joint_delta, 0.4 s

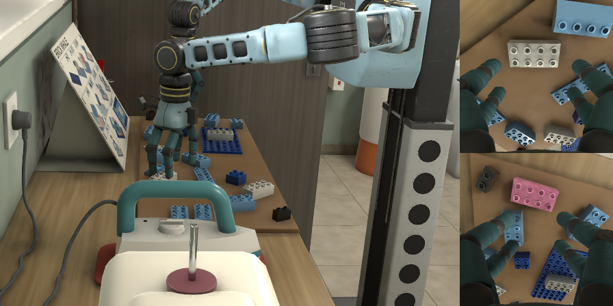R joints 108 41 -120 100 -79 70 40, 484 -181 86, 0 0 -100, -97 -24 0, 43, tips 19 -30 131, 19 30 131, -19 30 131, -19 -30 131. L joints 93 53 -106 88 -87 76 -87, 521 291 60, 0 -1 -100, -52 -85 1, 76, tips 19 46 131, 19 -46 131, -19 -46 131, -19 46 131. Torso joints 661. Base. Camera 583 1559 506, -13 -94 -31, -99 12 6

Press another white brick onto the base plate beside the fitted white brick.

R500500500501500500501500t500500500i500500500m500500500r500500500 L498499499492496498489501t500500500i500499500m500500500r500500499 B500500500
